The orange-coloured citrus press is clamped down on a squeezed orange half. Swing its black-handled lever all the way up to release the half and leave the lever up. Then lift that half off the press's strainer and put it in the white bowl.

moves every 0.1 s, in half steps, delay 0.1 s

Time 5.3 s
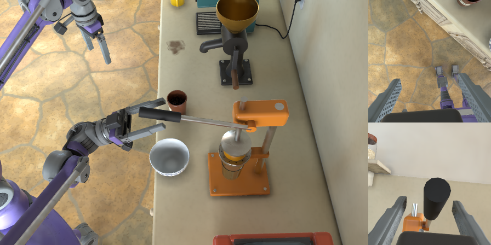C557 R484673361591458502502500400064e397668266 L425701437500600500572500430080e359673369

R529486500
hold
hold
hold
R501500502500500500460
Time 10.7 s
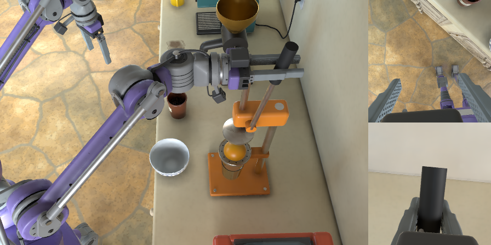C557 R555634361600500502502500400025e419670301 L425700437500600500572500430080e359673369

hold
hold
R492504501500500500528
R473510503
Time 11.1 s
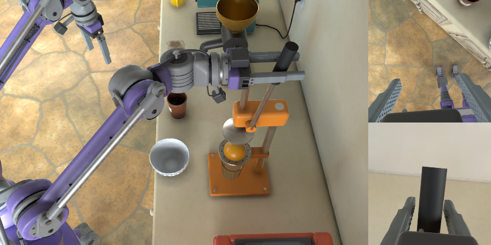C557 R555634361600500502502500400039e419670301 L425701437500600500572500430080e359673369

R449518503500500500526
R425528505501500502500
R417546511500500504500
R428568519500500509500
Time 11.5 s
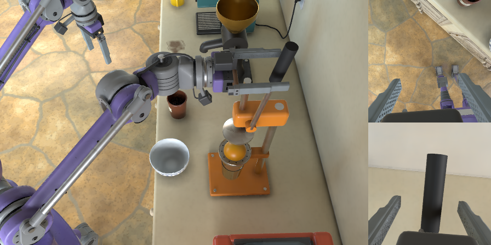C557 R545638362600500502502500400080e411668295 L425701437500600500572500430080e359673369

R443584525500500511500
R454594529500500511500
R459596530499500512500
R460596527499500513500
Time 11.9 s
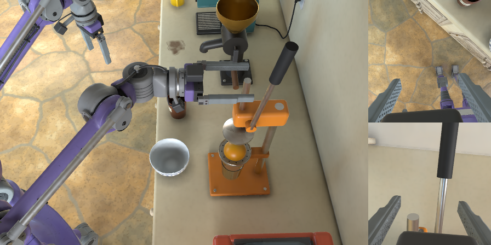C557 R532655367600506502502500400080e403666288 L425701437500600500572500430080e359673369

R461598526499500513500
R464600523499500513500
R471604519498500516500
R478606514499500518500
